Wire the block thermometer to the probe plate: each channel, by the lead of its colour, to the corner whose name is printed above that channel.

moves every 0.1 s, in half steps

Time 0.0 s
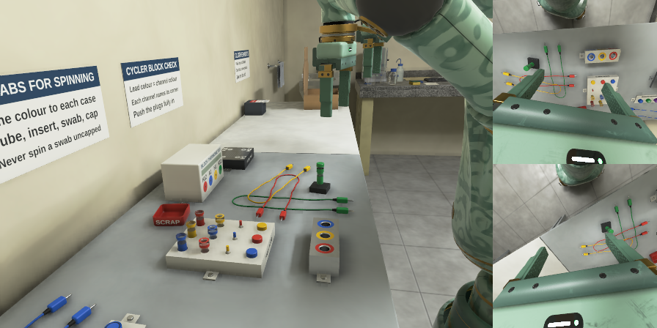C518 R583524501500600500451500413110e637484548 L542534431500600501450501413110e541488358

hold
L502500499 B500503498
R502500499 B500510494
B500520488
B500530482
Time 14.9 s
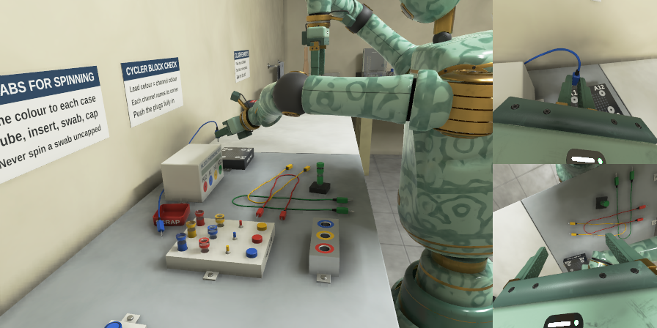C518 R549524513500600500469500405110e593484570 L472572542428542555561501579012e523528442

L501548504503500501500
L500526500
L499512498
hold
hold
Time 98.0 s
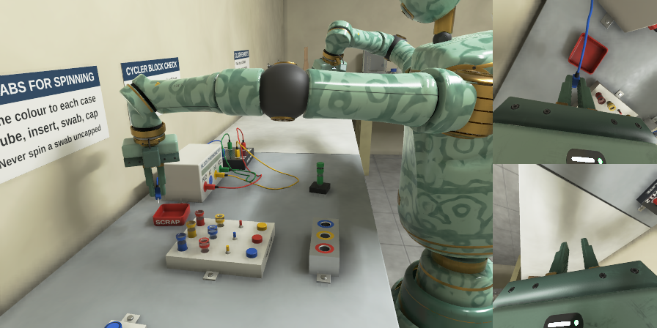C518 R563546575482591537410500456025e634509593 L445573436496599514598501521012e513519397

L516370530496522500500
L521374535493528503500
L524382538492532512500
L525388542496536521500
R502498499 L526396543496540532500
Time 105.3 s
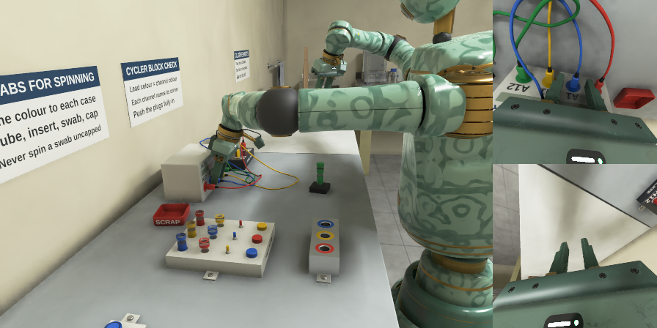C518 R563546576482591537410500456025e634510593 L473590487468594508477500403040e513530414

L516470496
L534438493
L552406490
L566382486
L571372484500500500500
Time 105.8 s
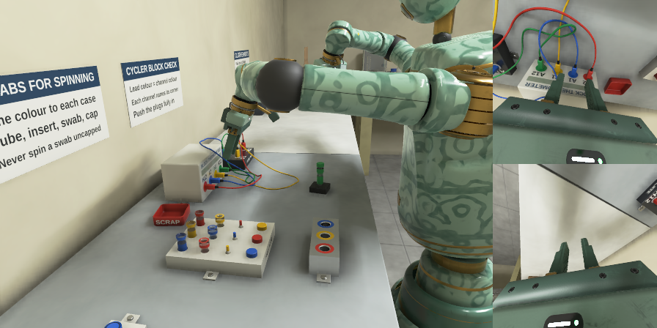C518 R563546576482591537410500456025e634510593 L485568485467594508476500403040e513518408

L563386485
L552410490
L534444493
L517470495
L506488498
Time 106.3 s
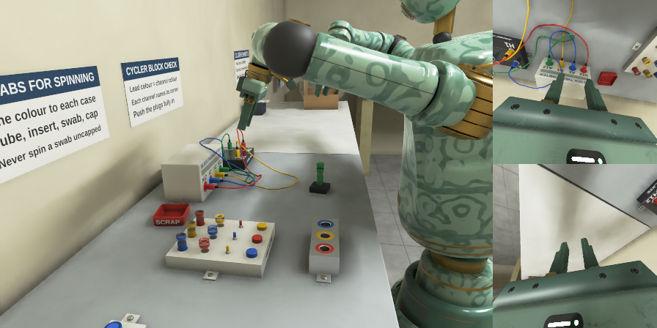C518 R563546576482591537410500456025e634510593 L494551482467594508476500403040e516503405

L502496499
hold
hold
hold
hold
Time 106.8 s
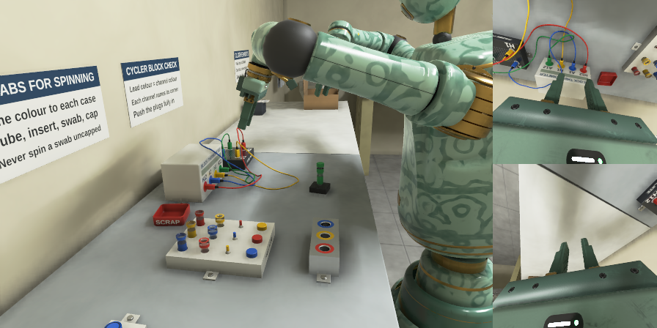C518 R563546576482591537410500456025e634510593 L494551482467594508477500403040e516503405

hold
hold
hold
hold
hold
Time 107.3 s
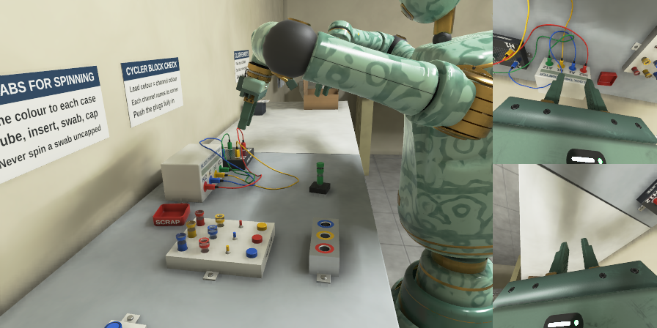C518 R563546576482591537410500456025e634510593 L494551482467594508477500403040e516503405

done
